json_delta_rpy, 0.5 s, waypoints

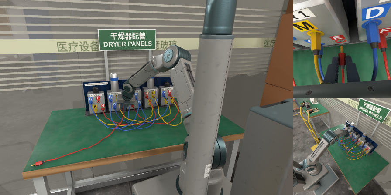R 732 82 48, 52 8 -85, -13 -98 -17, 14. Camera -305 373 535, 85 -38 -36, -41 -91 1

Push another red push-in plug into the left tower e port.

{"arm": {"position": {"x": 11.9, "y": -3.6, "z": 0.4}, "rotation": {"roll": -0.1, "pitch": -0.4, "yaw": 2.0}, "grip": 0.00}}
